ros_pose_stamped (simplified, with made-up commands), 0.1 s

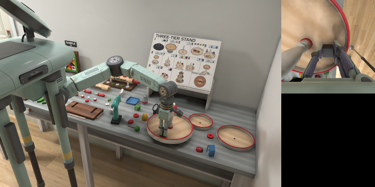R 404 -546 69, 1 1 -100, -100 -1 -1, 29. Base. Camera -504 -819 816, 79 36 -49, 42 -91 1
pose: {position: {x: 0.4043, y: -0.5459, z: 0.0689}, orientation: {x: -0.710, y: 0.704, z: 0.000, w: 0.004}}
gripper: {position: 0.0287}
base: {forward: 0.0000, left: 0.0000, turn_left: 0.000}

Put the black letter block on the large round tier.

pose: {position: {x: 0.4043, y: -0.5459, z: 0.0689}, orientation: {x: -0.710, y: 0.704, z: -0.001, w: 0.004}}
gripper: {position: 0.0437}
base: {forward: 0.0000, left: -0.0002, turn_left: 0.000}
